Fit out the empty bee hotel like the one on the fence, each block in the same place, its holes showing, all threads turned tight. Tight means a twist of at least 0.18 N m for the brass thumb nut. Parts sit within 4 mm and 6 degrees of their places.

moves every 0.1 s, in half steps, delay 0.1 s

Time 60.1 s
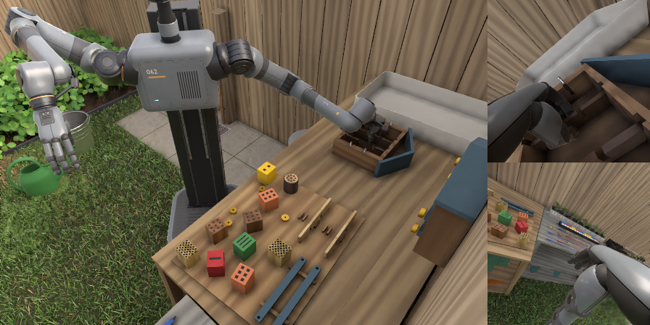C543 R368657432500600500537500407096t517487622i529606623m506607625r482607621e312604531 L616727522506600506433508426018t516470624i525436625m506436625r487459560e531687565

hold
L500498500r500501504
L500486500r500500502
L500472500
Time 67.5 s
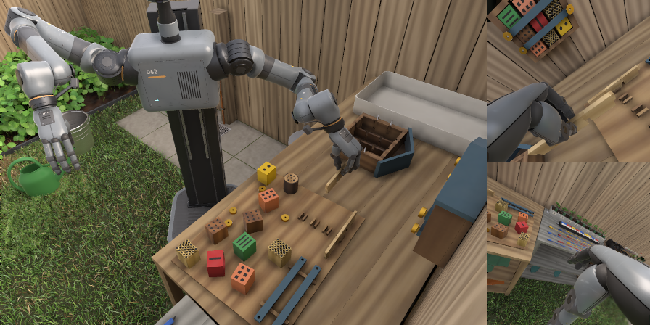C543 R368657431500600500537500407096t517487622i529606623m506607625r482607621e312604531 L571699454499600499424500565002t516463623i524445625m506444624r487458557e542680557

L560500583500500500500e467502564
L558502587500502500500e463500562
L555502590500502500500e463498557
L551500592
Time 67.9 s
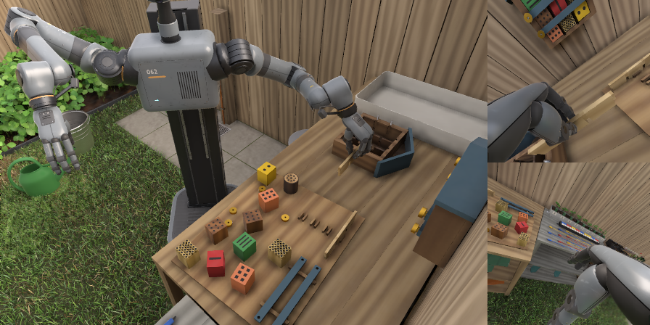C543 R368657431500600500537500407096t517487622i529606623m506607625r482607621e312604531 L583699473499600499424500565002t516463623i524445625m506445624r487458557e534680571

L548500593
L546500594499502502500
L545500596
L542502597
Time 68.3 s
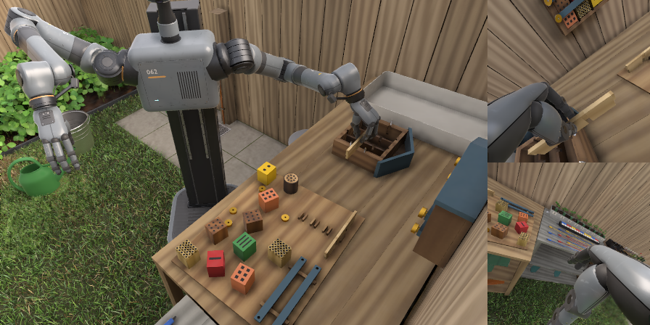C543 R368657431500600500537500407096t517487622i529606623m506607625r482607621e312604531 L593699493498600498425500566002t516463623i524445625m506445624r487458557e525679580

L542500597
L538508590500502500500e468514513
L535524579e471524503
L526540559
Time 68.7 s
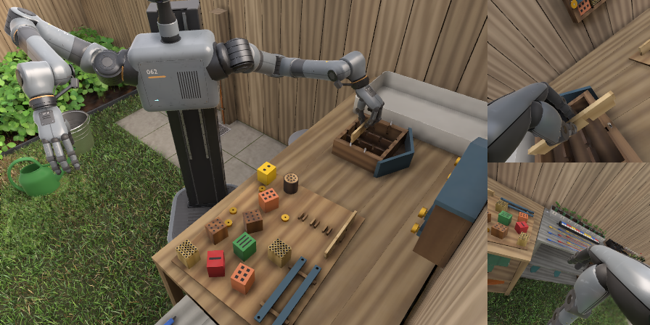C543 R368657432500600500537500407096t517487622i529606623m506607625r482607621e312604531 L602701514498600498425500567002t516463623i524445625m506445624r487458557e518681584

L514544530
L505536512
L501516503
hold
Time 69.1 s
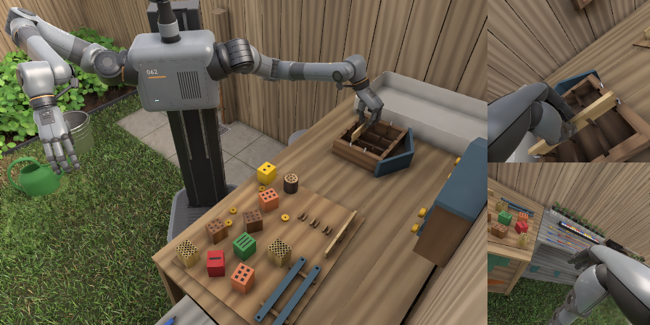C543 R368657432500600500537500407096t517487622i529606623m506607625r482607621e312604531 L604709521498600499425499567002t516463623i524445625m506445624r487458557e516683584

hold
hold
L500500500
L503502499501500503500
L504504500502500505500
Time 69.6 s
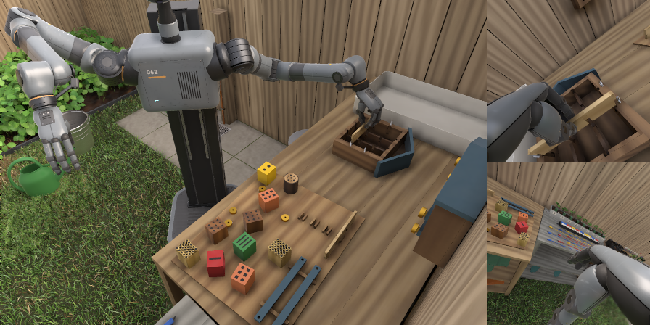C543 R368657432500600500537500407096t517487622i529606623m506607625r482607621e312604531 L604709521498600499425499567002t516463623i524445625m506445624r487458557e516683584

L504506500
L502508501
L503506504
L504506505
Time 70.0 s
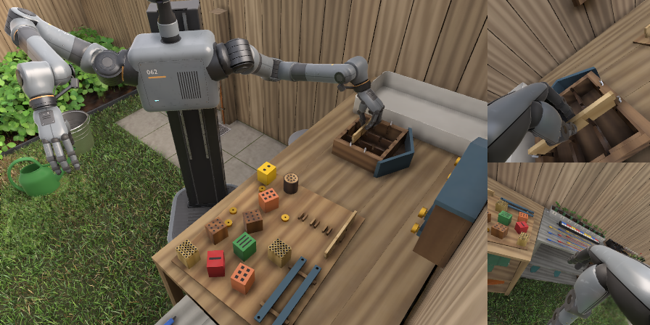C543 R368657431500600500537500407096t517487622i529606623m506607625r482607621e312604531 L605710521496600499425497567002t516463623i524445625m506445624r487458557e517683584

L504506502
L500508500
L498510499501500498500
L496510498502500496500
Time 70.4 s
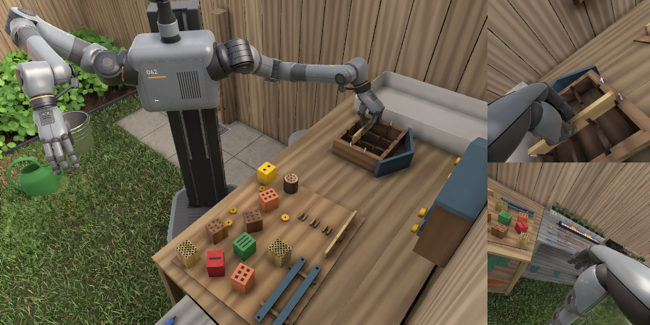C543 R368657431500600500537500407096t517487622i529606623m506607625r482607621e312604531 L606712521496600500426497567002t516463623i524445625m506445624r487458557e516683584

L496508498504500497500m500516491r500499499
L497508501504500497500
L497508501
L498508499
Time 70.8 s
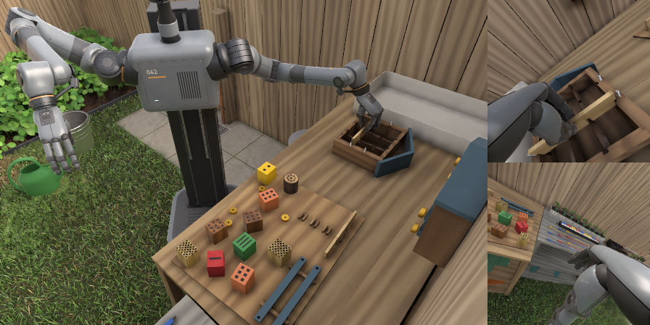C543 R368657431500600500537500407096t517487622i529606623m506607625r482607621e312604531 L605714521498600502425497567002t516463623i524445625m506444624r486457556e515684584

L500508500
L499508502
L499506502
L500504500
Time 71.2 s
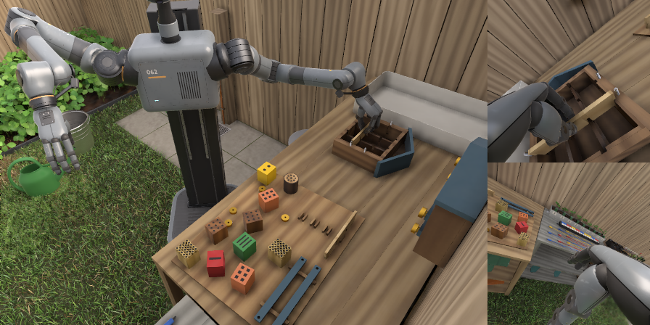C543 R368657431500600500537500407096t517487622i529606623m506607625r482607621e312604531 L605715521498600502425498567002t516463623i524445625m506444624r486457556e515684584

hold
L501506498
L503506499
L504506497
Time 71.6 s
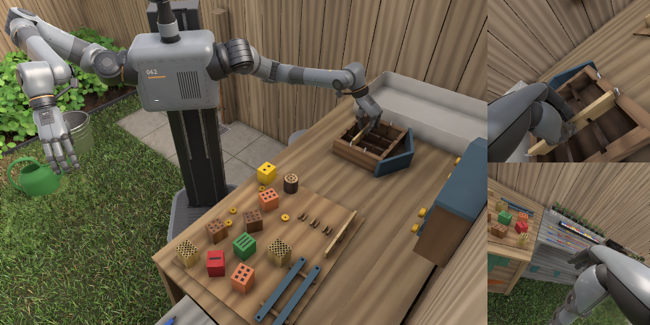C543 R368657432500600500537500407096t517487622i529606623m506607625r482607621e312604531 L605715521498600502425498567002t516463623i524445625m506445624r486457556e515684584

hold
hold
L501504498
hold
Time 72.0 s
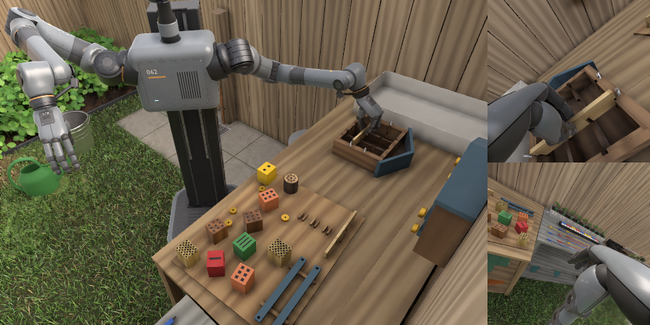C543 R368657432500600500537500407096t517487622i529606623m506607625r482607621e312604531 L605716521498600502425497567002t516462623i524445625m506444624r486457556e516684583

L500506500
L499508502
L497512501
L497516501
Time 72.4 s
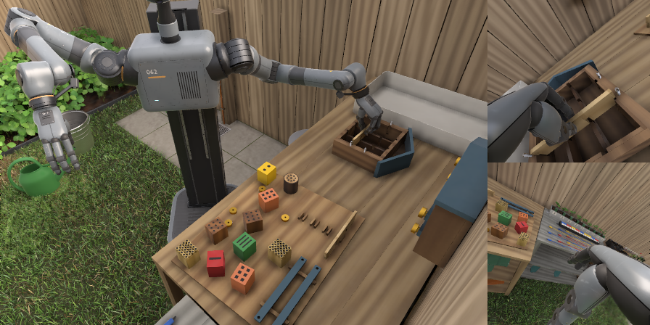C543 R368657432500600500537500407096t517487622i529606623m506607625r482607621e312604531 L605716521498600502425498567001t516462623i524445625m506444625r486457556e515685583

L498520499
L498522499
L501502498500500500500
L498500499
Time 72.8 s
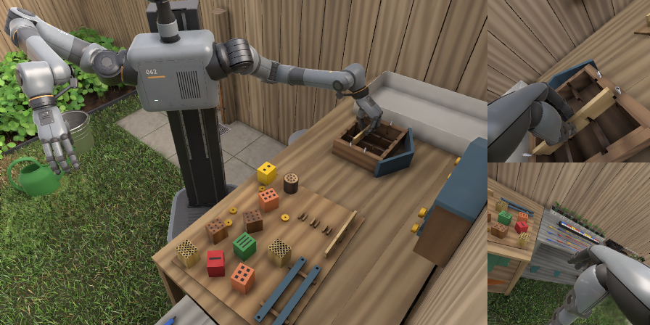C543 R367657432500600500537500407096t517487622i529606623m506607625r482607621e312604531 L605716521499600501425498566001t516462623i524445625m506444624r486457556e515685583

hold
hold
Lt508466482i498522489m500517491
hold
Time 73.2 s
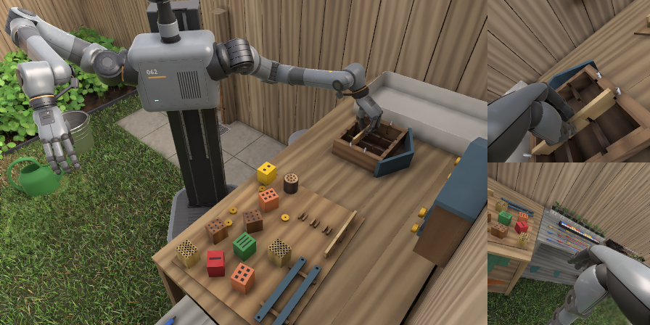C543 R368657432500600500537500407096t517487622i529606623m506607625r482607621e312604531 L605716521499600501425498566001t516462623i524445625m506444624r486457556e515685583

L500504500501500503500
L498498499
L498490499
L497484501
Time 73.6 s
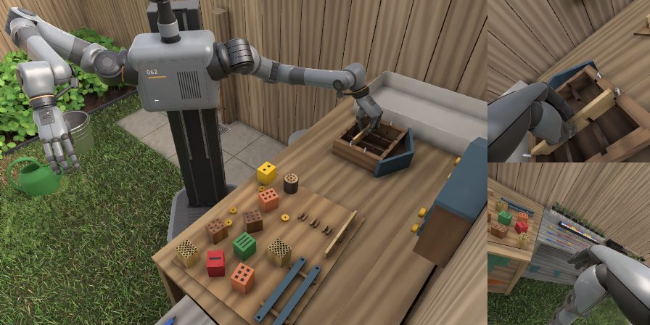C543 R368657432500600500537500407096t517487622i529606623m506607625r482607621e312604531 L605716521498600501425497567002t516462623i524445625m506444625r486457556e515684583

L499482502
L500488500
L500494500
hold
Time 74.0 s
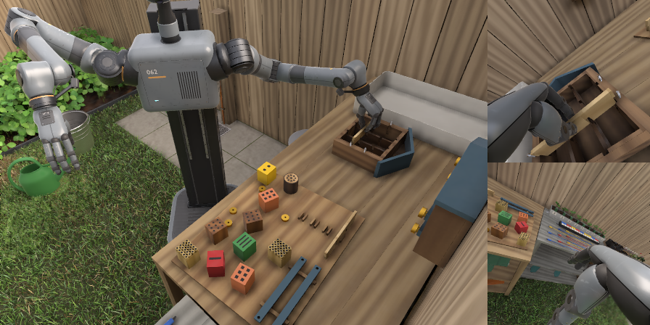C543 R368657432500600500537500407096t517487622i529606623m506607625r482607621e312604531 L605713521498600502425497566001t517463623i524445625m506445625r486457556e516684584

hold
hold
L500500500501500498500
L497502501503500495500
L497502501501502494500
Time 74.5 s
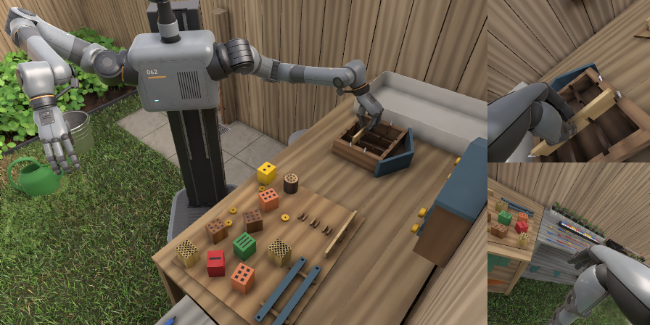C543 R368657432500600500537500407096t517487622i529606623m506607625r482607621e312604531 L605713521500600503425498566001t517463623i524445625m506445625r486457556e515684584

L497502501501502494500
L499502502501500494500
L500502500501500494500
L498502499503502495500
